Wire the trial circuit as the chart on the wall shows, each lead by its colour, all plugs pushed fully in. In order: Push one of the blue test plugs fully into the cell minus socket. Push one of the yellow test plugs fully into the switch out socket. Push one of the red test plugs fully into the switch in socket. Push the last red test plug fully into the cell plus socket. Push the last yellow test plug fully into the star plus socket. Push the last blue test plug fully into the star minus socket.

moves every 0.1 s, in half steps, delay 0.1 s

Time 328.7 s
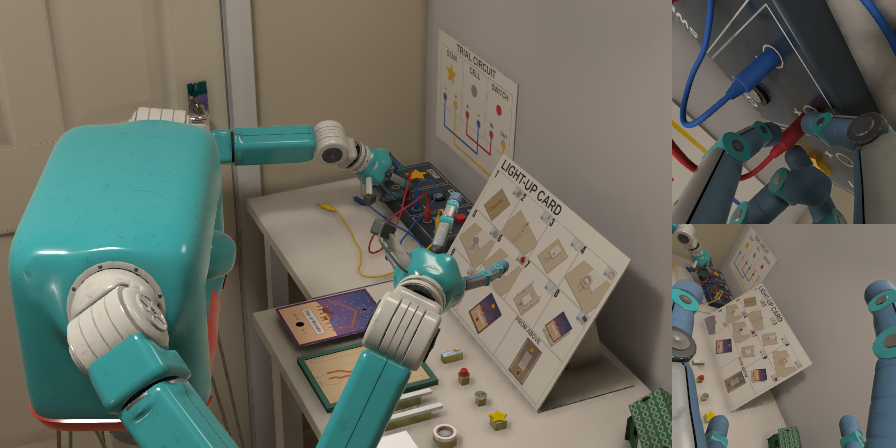C530 R534687550530512595594511469126t500427623i572500623m500572623r428500623e481738476 L533778773572560534452579463000t500525623i512500626m500517579r489500624e425738736

Li499500499r493500500
Li499500500r495500501
Lr500500501
Lr502500501
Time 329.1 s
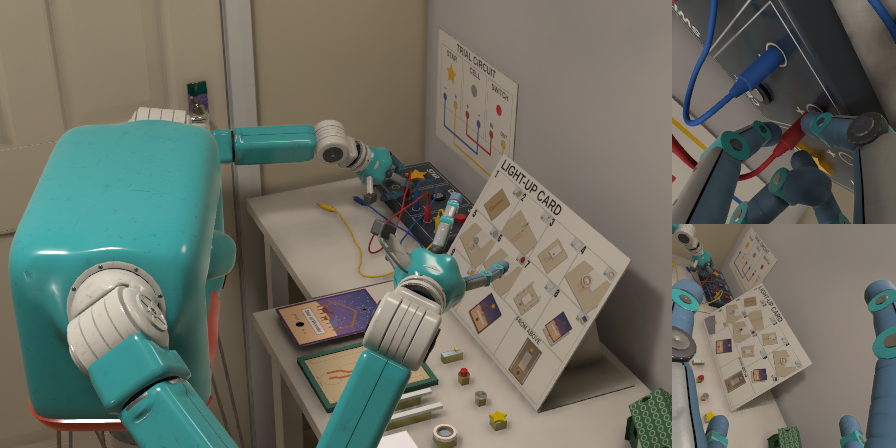C530 R534687550530512595594511469126t500427623i572500623m500572623r428500623e480738476 L533778773572560534452579463000t500525623i512500626m500517579r483500624e425738736

Lr503500500
hold
Li499500499
Li498500499
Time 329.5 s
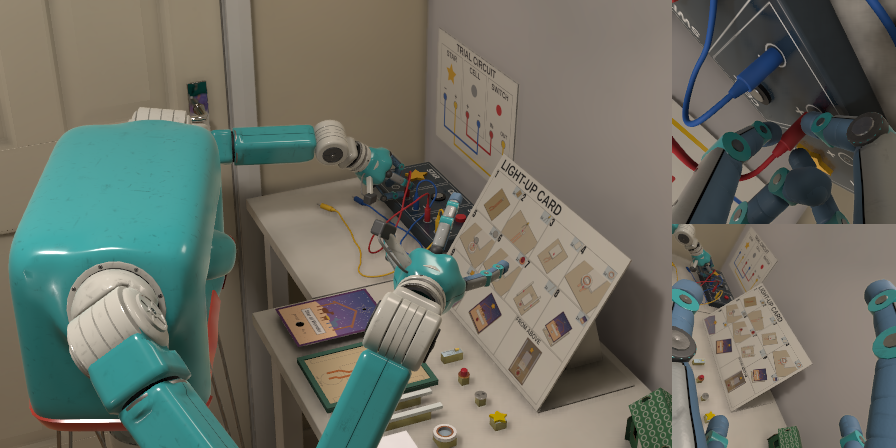C530 R534687550530512595594511469126t500427623i572500623m500572623r428500623e480738476 L533778773572560534452579463000t500525623i511500626m500517579r486500625e425738736

Li498500498
hold
Li499500499
Li500500501
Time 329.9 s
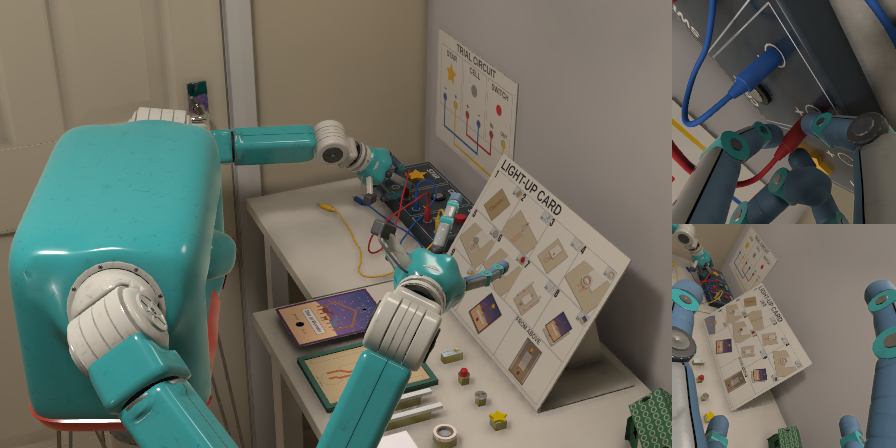C530 R534687550530512595594511469126t500427623i572500623m500572623r428500623e480738476 L533778773572560534451579463000t500525623i511500625m500517579r486500625e425738736

Li507500501r496500499
Li508500500
Lr496500499
Li503500499
Li501500499
